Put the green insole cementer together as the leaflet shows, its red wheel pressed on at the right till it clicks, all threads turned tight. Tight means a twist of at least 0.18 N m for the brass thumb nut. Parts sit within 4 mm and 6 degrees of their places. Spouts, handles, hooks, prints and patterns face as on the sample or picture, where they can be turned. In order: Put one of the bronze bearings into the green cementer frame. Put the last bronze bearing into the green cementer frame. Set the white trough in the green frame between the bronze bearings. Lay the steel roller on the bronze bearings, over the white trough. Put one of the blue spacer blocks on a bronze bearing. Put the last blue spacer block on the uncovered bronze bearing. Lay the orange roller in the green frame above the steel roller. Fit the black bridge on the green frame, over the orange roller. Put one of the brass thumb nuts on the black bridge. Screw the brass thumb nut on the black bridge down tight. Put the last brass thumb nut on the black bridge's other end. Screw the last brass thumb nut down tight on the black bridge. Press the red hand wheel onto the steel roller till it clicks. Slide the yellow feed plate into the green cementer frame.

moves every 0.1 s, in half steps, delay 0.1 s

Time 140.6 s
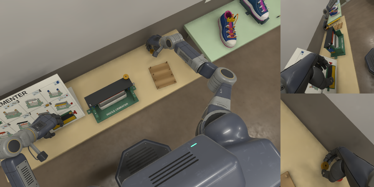C571 R524758406500600500430500572021t515527624i524564625m506562625r490541560l479541554e591690329 L413719284500600500449500414034t515478625i521429626m504429626r488428622l473426609e416703198

R485428485502494501500
R471420470500488500500
R453436453498478499500i499496500m500497499r500501499e506472510
R435458439498470499500t500507499l500500499e493482512
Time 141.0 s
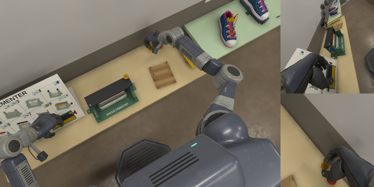C571 R518743400500600500424500565021t515527624i524564625m506562625r490541559l479541554e594684330 L413718284500600500449500414034t515478625i521429626m504429626r488428622l473426609e416703198

R428468432500468500500i499495499r500501498e487490511
R426470432500468500500t501508498l500501498e479492513
R428470432500468500500t501507499r500501498e476492514
R428470432499468502500t501505499i500497499m500498499e470492518
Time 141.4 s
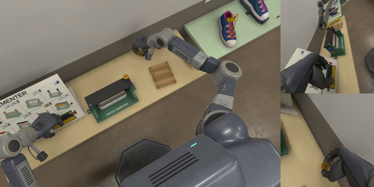C571 R501736385501600501410500544021t515527624i523563626m506562625r490542557l478542552e590682333 L413719284500600500449500414034t515478625i521429626m504429626r488428622l473426609e416703198

R428470432499468502500r500500501l500499501e464490519
R428472432500468500500e460488519
R429472431500468500500e455490519
R431472430500468500500e451490519
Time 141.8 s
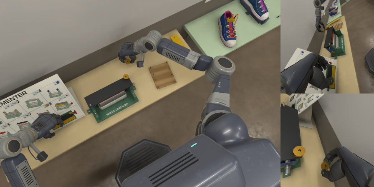C571 R487731373500600501403500523021t515527625i524563625m506562625r490542558l478541553e585680336 L413718284500600500449500414034t515478625i521429626m504429626r488428622l473426609e416703198

R436472430500466500500e450490516
R440472430500464500500e449492513
R445474431499466502500e448492512
R449478431497466501500e449490510
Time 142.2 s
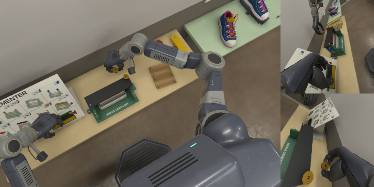C571 R471724355500600501400500493021t515527625i524563625m506562625r490542558l478541553e571677340 L413719284500600500449500414034t515478625i521429626m504429626r488428622l473426609e416703198

R454478431500464500500
R455478432500464500500
R460480432499464502500
R463482434499466502500
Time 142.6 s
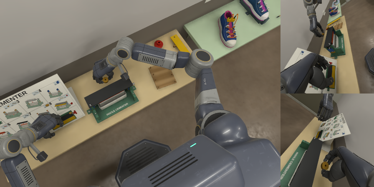C571 R460720340500600500406500466021t515527625i524563625m506562625r490542558l478541553e560676341 L413719284500600500449500414034t515478625i521429626m504429626r488428622l473426609e416703198

R466482433500466500500e448490499
R468482434500464500500e444482499
R467482436500464500500
R468484434500466500500
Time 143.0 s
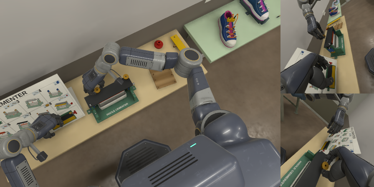C571 R452716325500600501419501441021t515527625i524563625m506562625r490542558l478541553e548673341 L413719284500600500449500414034t515478625i521429626m504429626r488428622l473426609e416703198

R469488437500466500500
R472498443499470502500
R484518463499480502500
R495528484
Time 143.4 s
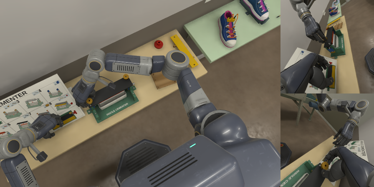C571 R446716314500600500433500426021t515527625i524563625m506562625r490542558l478541553e538673338 L413719284500600500449500414034t515478625i521429626m504429626r488428622l473426609e416703198

R503520495500498500500
hold
hold
hold
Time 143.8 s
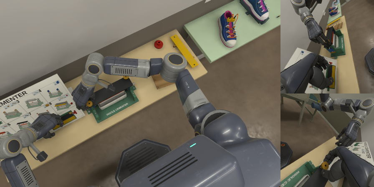C571 R446719313500600500434500424021t515527625i524563625m506562625r490542558l478541553e537675337 L413719284500600500449500414034t515478625i521429626m504429626r488428622l473426609e416703198

hold
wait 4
R504498500
hold
Rt500506498i499496499m500499500
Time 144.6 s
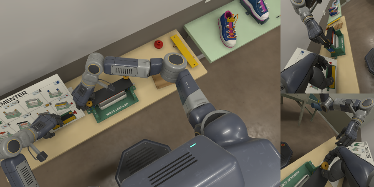C571 R446719313500600500434500425021t515527625i524563625m506562625r490542558l478541553e537675337 L413719284500600500449500414034t515478625i521429626m504429626r488428622l473426609e416703198

hold
hold
hold
R503502499499500497500
